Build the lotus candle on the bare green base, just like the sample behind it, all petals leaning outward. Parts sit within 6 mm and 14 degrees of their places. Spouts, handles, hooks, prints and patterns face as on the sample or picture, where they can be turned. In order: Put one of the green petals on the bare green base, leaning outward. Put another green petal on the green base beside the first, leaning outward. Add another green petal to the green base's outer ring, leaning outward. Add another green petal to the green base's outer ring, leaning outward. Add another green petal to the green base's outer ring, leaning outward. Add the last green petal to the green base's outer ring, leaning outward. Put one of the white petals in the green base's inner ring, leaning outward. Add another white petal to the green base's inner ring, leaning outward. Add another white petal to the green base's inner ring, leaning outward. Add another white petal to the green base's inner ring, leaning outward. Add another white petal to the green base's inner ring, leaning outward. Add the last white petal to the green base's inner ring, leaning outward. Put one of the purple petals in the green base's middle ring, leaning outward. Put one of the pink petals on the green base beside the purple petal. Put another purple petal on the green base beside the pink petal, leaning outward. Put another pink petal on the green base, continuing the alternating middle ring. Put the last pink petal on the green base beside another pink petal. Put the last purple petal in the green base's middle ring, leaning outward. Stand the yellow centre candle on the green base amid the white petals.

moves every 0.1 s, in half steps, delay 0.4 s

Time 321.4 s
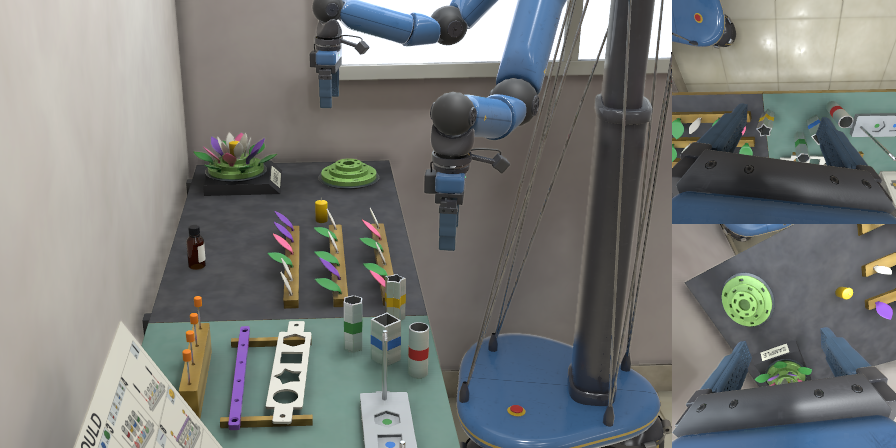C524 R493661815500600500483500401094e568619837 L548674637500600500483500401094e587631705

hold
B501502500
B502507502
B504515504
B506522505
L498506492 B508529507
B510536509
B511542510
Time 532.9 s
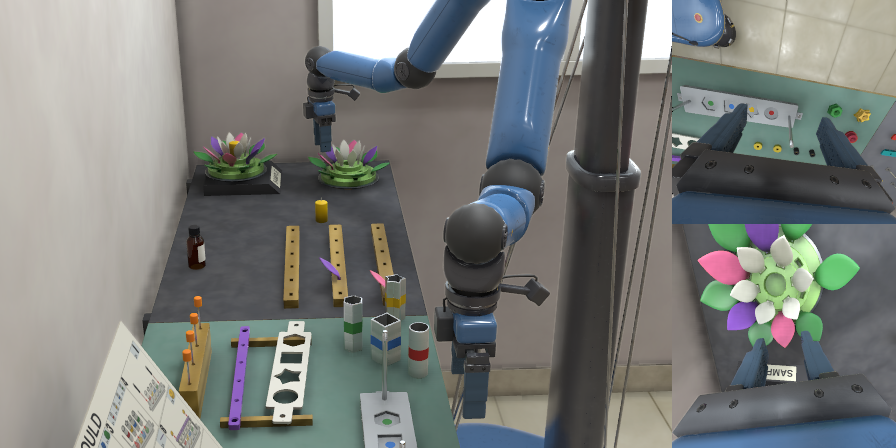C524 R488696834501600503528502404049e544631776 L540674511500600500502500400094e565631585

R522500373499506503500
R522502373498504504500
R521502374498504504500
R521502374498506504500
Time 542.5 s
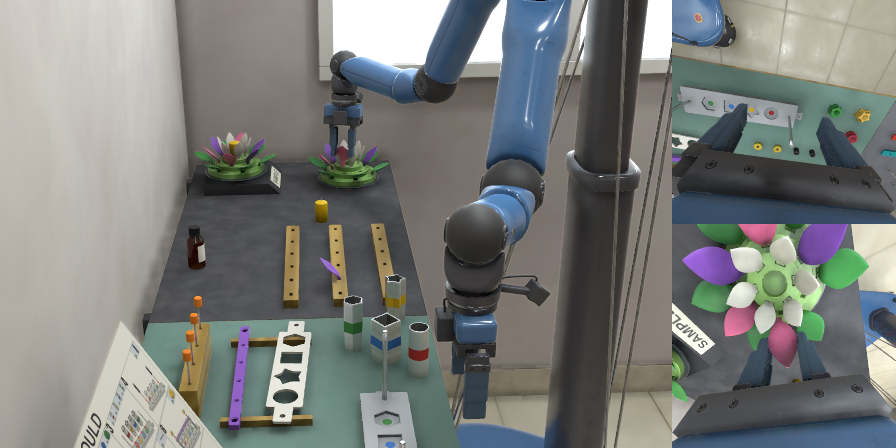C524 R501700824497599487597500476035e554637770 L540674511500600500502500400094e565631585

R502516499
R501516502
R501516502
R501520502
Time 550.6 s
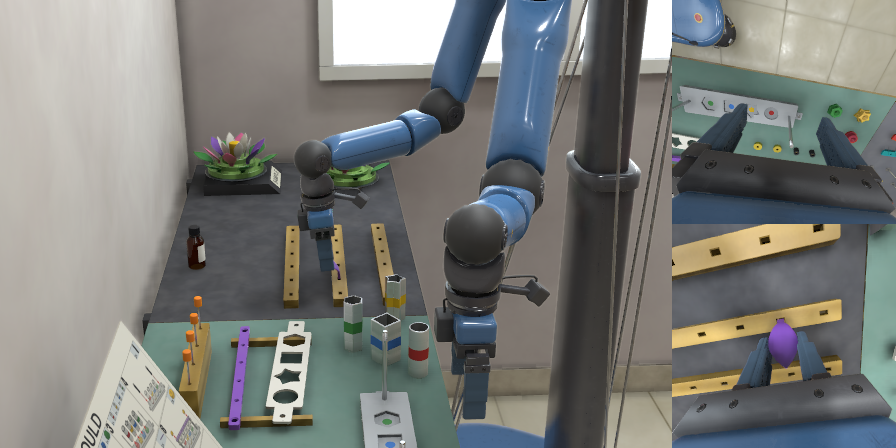C524 R491709684510599500503500400036e553640725 L540674511500600500502500400094e565631585

R509440567496572509500
R515466596496578509500
R517484618496584509500
R517496627496588509500
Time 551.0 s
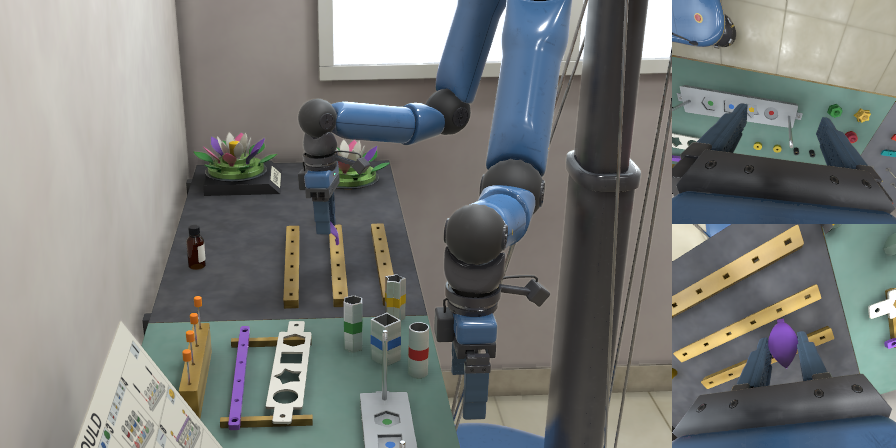C524 R491688686504600495472497404036e556642727 L540674511500600500502500400094e565631585

R518500629496590509500
R520500628497588507500
R520500628496588505500
R520502628498588504500
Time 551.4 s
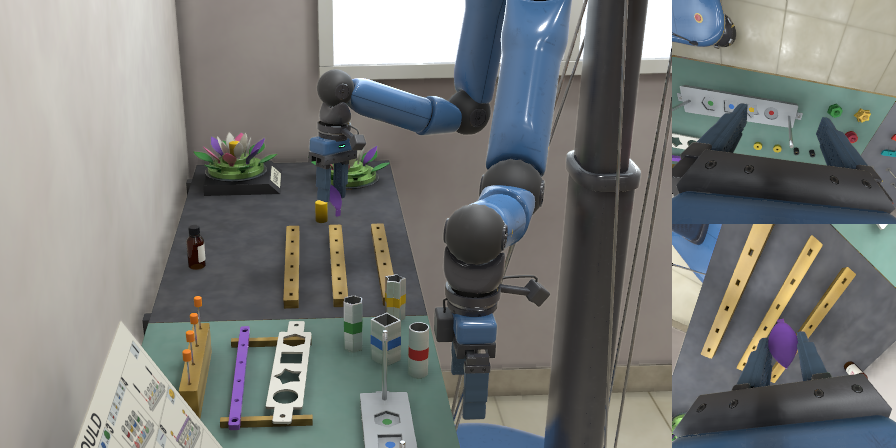C524 R494681708493600493423490437036e568645737 L540674511500600500502500400094e565631585

R518502629498588504500
R521502629498590501500
R524500630497590499500
R524502630496588498500
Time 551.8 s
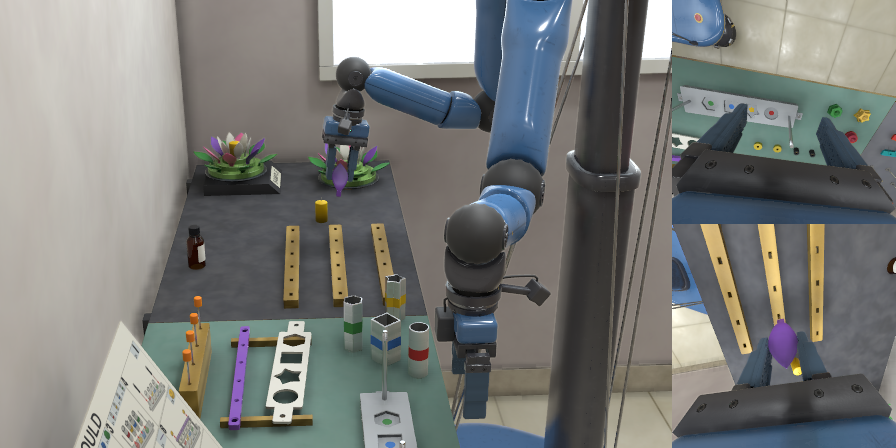C524 R499681736485599497401485499036e583646741 L540674511500600500502500400094e565631585

R524502630495588496500
R524500630494588494500
R525502629494590494500
R524502627493590492500
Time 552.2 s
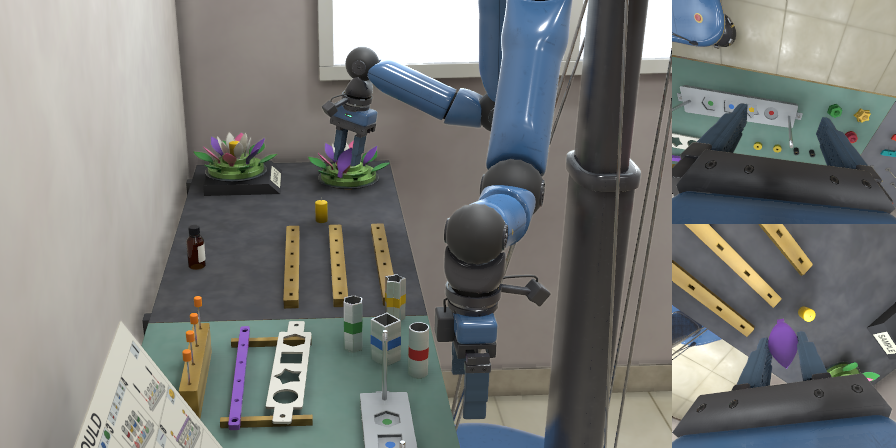C524 R503681764485599504422486561036e586645739 L540674511500600500502500400094e565631585

R526500626492588491500
R526502626492588491500
R525508625492588491500
R521522611492582491500
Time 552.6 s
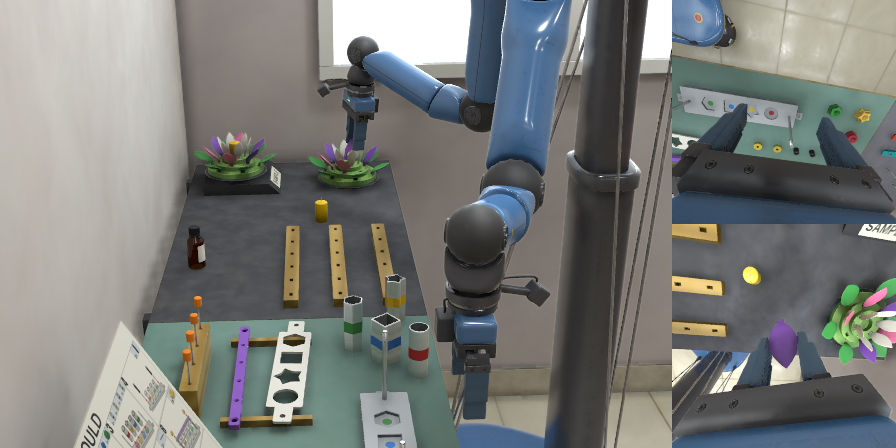C524 R509681791492600506477492597036e577646742 L540674511500600500502500400094e565631585

R519542591492572491500
R511562558494552494500
R506572526498530497500
R502560508
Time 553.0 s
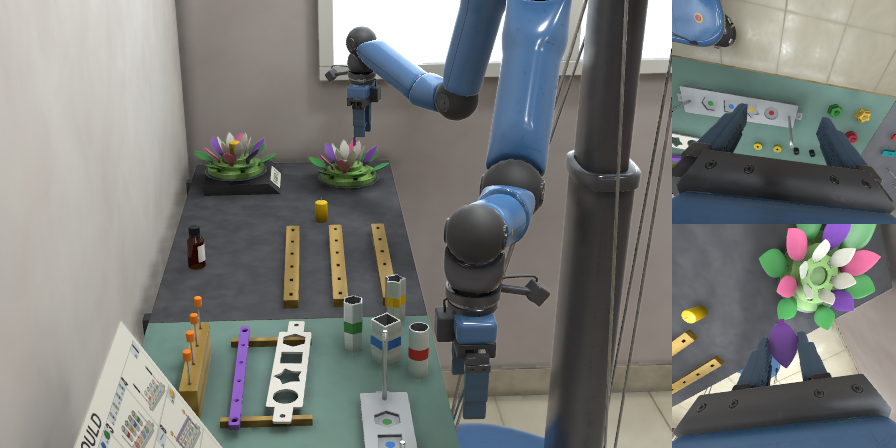C524 R514683818502600500541499591036e565643757 L540674511500600500502500400094e565631585

R501540502502504499500
R500520500
hold
hold
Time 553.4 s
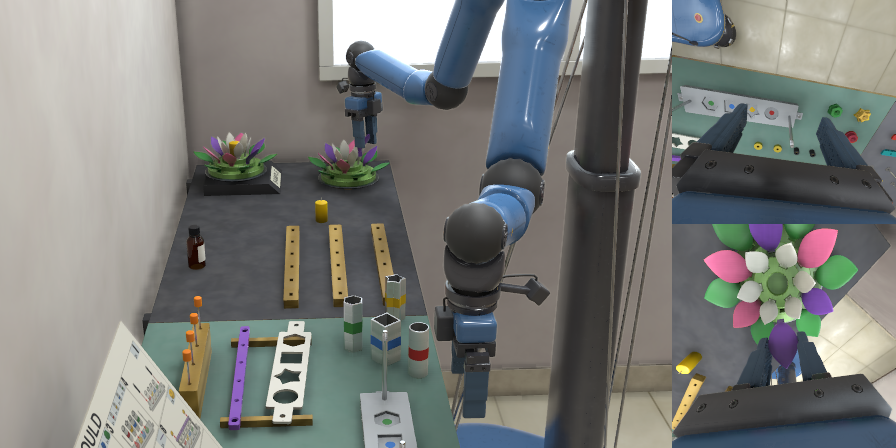C524 R516696828505600495568500573036e560640767 L540674511500600500502500400094e565631585

R501500502
hold
hold
R500506500
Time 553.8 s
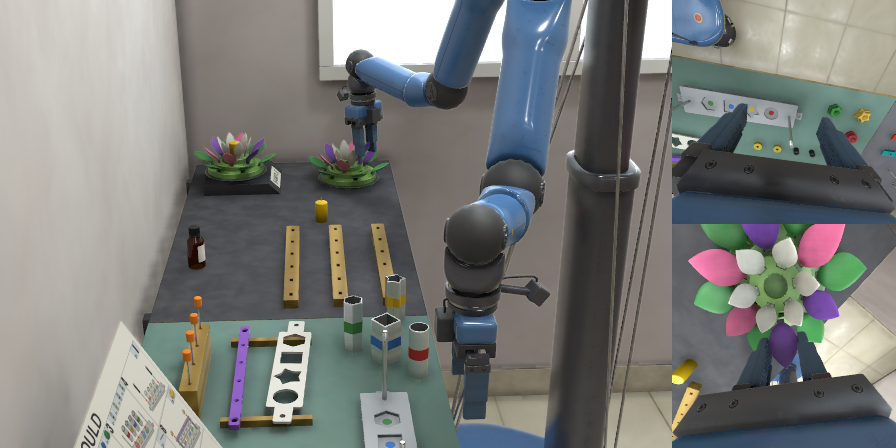C524 R516700828505600495569500572036e560640767 L540674511500600500502500400094e565631585

R501514502503500501500
R501520502
R502520499502500499500
R500518500
R500516500
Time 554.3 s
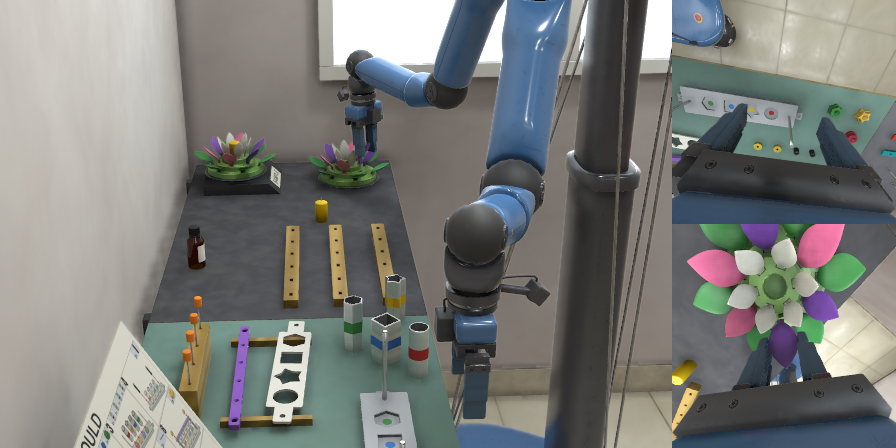C524 R516701829505600495569500572036e560640767 L540674511500600500502500400094e565631585

R500514500
R500516500
R500520500
R499520503
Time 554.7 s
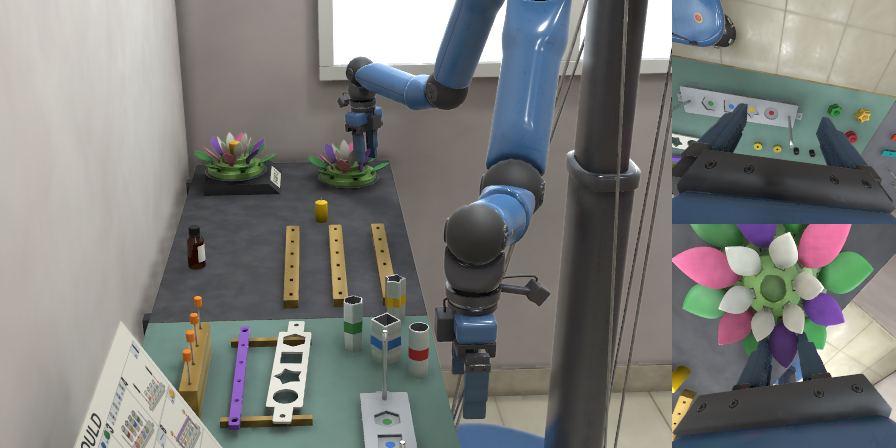C524 R516705829506600497569498572036e560640766 L540674511500600500502500400094e565631585

hold
R499512503
hold
hold
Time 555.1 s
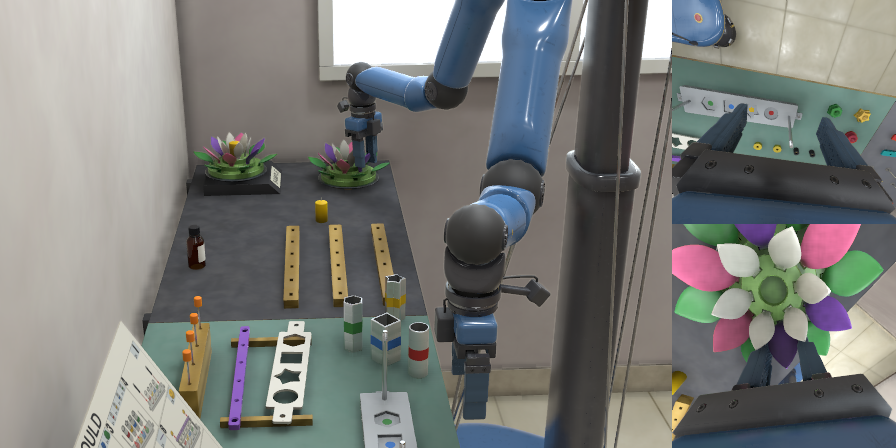C524 R516709829506600497569498572036e560640767 L540674511500600500502500400094e565631585

R502510499507500508500
R505508497514500515509
R505506497512498512500
R503502498507498508500
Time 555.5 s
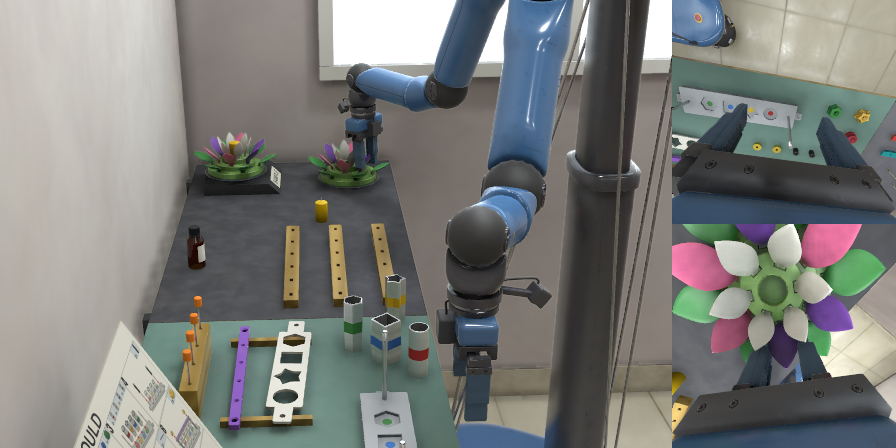C524 R516709829505600497569498572036e560640767 L540674511500600500502500400094e565631585

hold
hold
hold
hold
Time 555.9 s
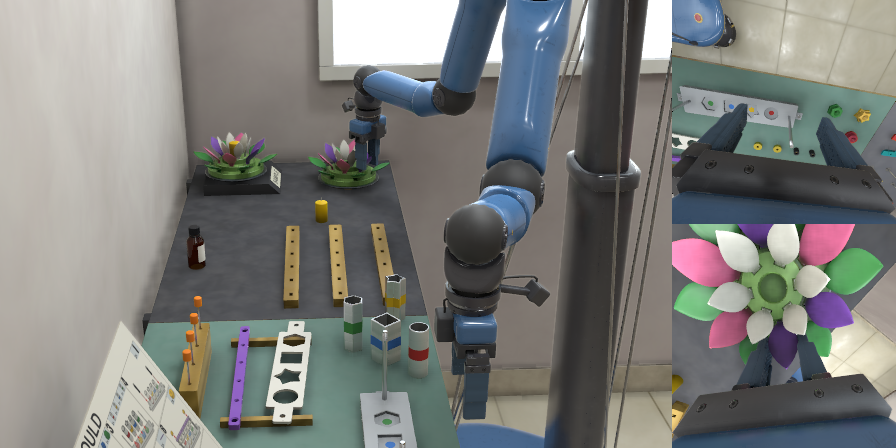C524 R517709828498600504569498573036e564642761 L540674511500600500502500400094e565631585

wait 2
R500482500
R500460500500500500497
R499434498500492500500
R498418492499480498500
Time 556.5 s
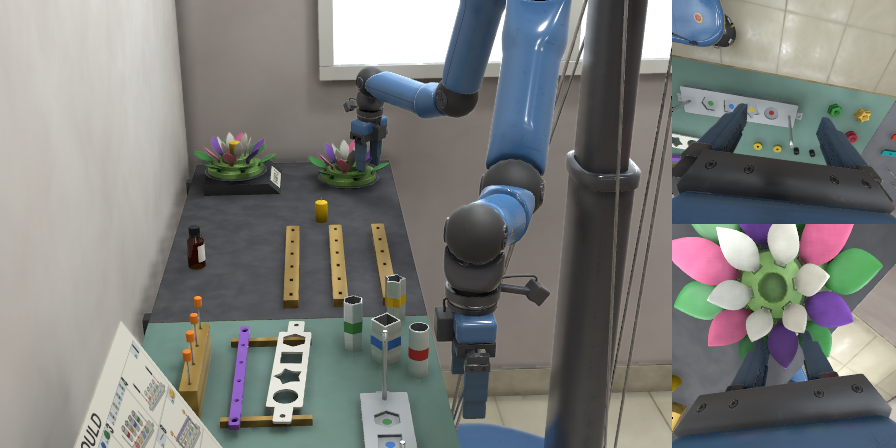C524 R517709828496600505568499573045e565642760 L540674511500600500502500400094e565631585

R488428477498450497500
R480446463498422497500
R476466452498410497500
R473480446498408497500
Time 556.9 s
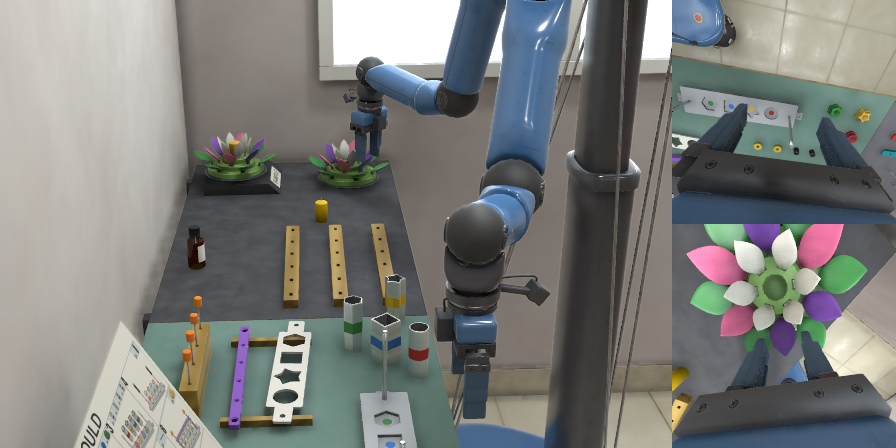C524 R517701828496600505567499574042e566643760 L540674511500600500502500400094e565631585

R471490443500408496500
R471496443500408496500
R473498442500408496500
R471500443501410497500
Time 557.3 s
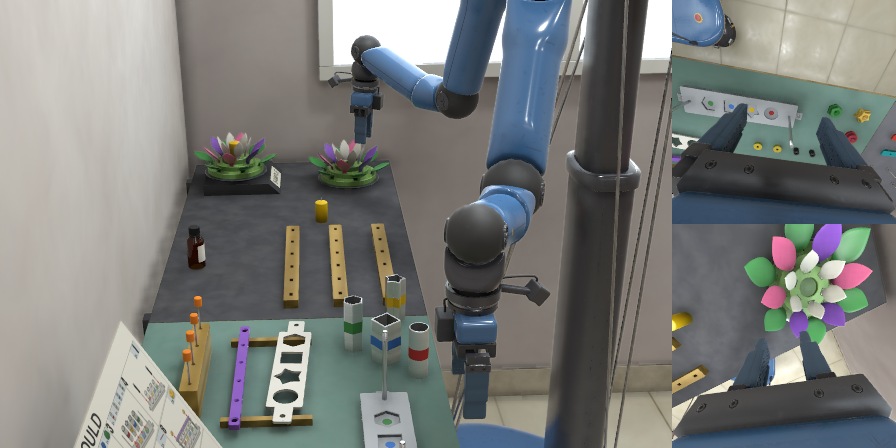C524 R513688820496600503521498598042e565643758 L540674511500600500502500400094e565631585

R471500443501410497500
R471500443501408497500
R469500444503408498500
R469500444503408498500
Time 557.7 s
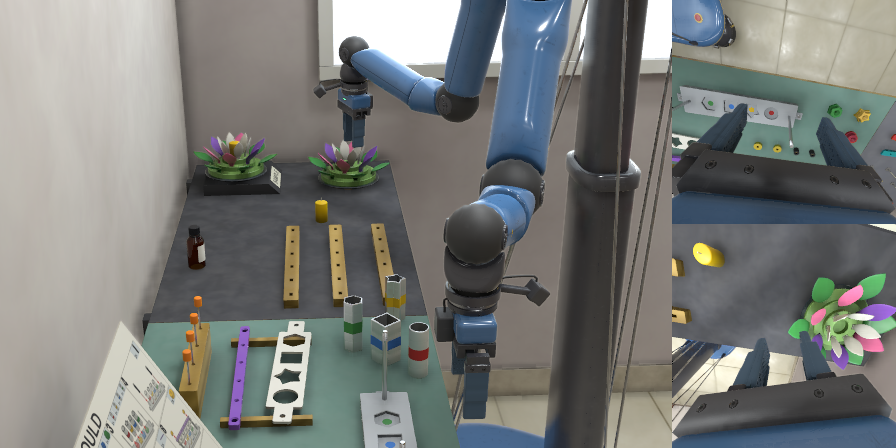C524 R507687808499600501452498588042e565644754 L540674511500600500502500400094e565631585

R471500443502408499500
R469500444503408501500
R469504444503408501500
R469512444503408501500
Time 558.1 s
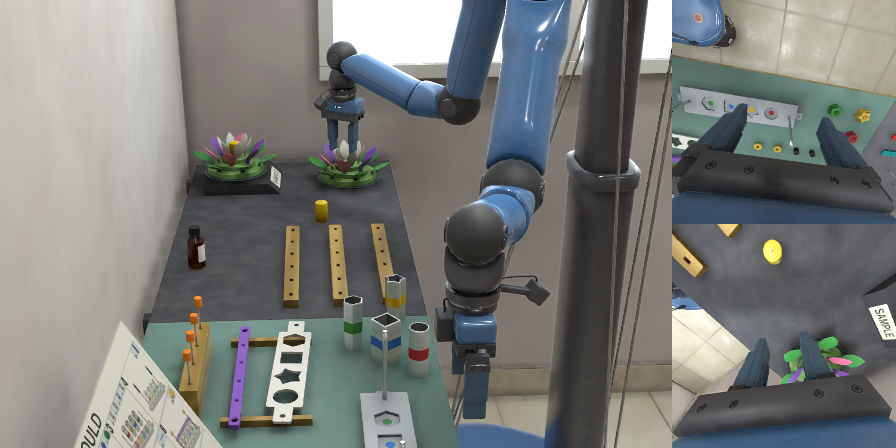C524 R500687795500600503407499536042e565644750 L540674511500600500502500400094e565631585

R471522447503410501500
R475532454502410503500
R482544466502416503500
R489548481502428503500
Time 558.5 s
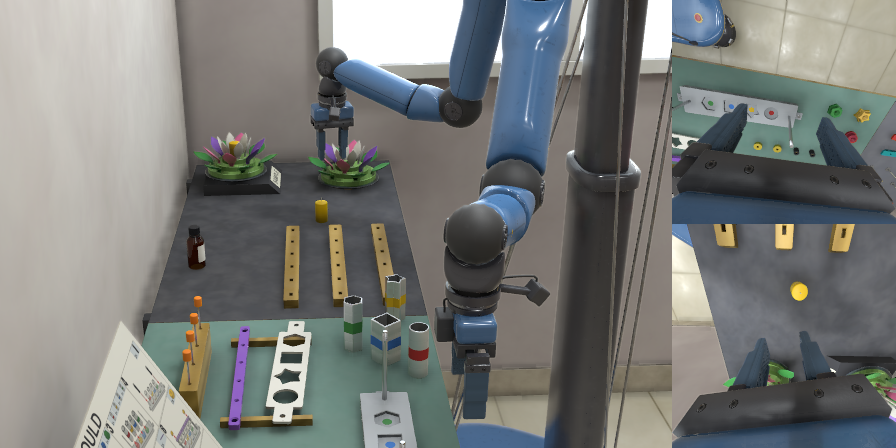C524 R493687782498600505406500467042e566644747 L540674511500600500502500400094e565631585

R495546491501452502500
R499536498500478500500
R500520500500492500500
hold
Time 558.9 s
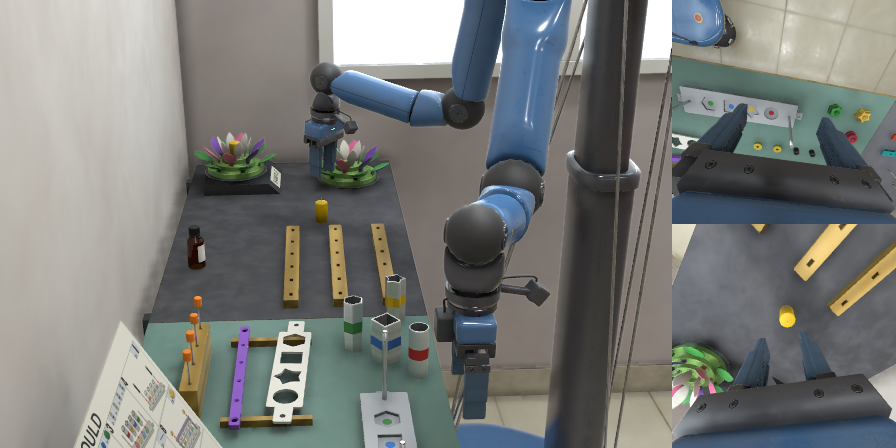C524 R488694772493600504447500415042e567645745 L540674511500600500502500400094e565631585

hold
hold
hold
R501514502
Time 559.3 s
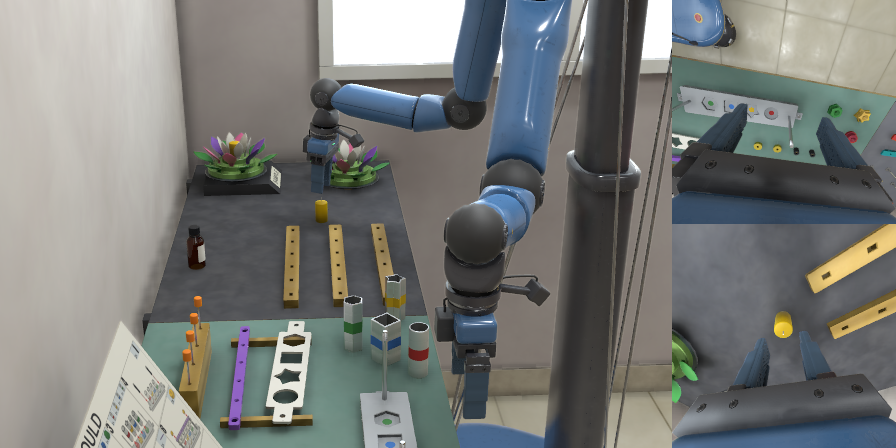C524 R487702771492600503469500405042e568645744 L540674511500600500502500400094e565631585

R501532502
R501542502498500501500
R500542500
R500534500
R500522500
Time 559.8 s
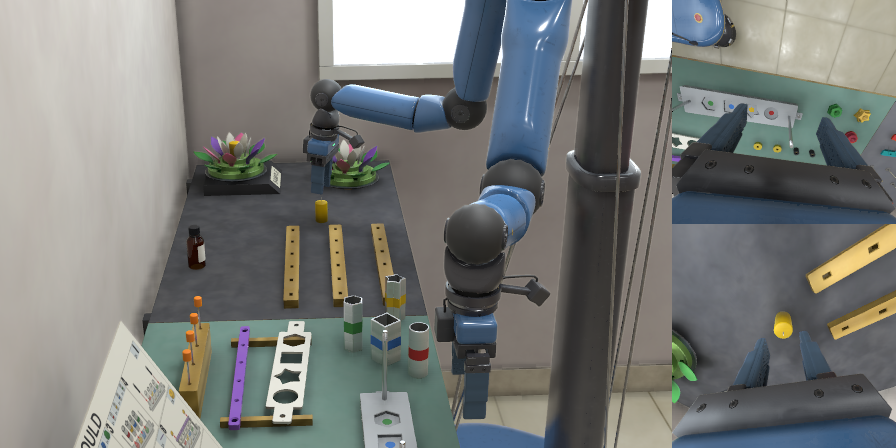C524 R487703771492600503469500405042e568645744 L540674511500600500502500400094e565631585

R500510500
hold
hold
R502500499500500500497
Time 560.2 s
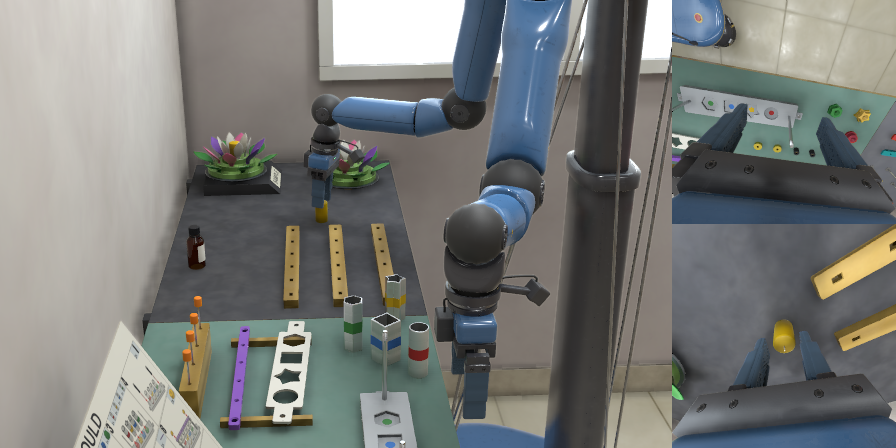C524 R487712771492600502469499405042e567645745 L540674511500600500502500400094e565631585

R502500499500500500496
hold
hold
R501500502500500500497
hold
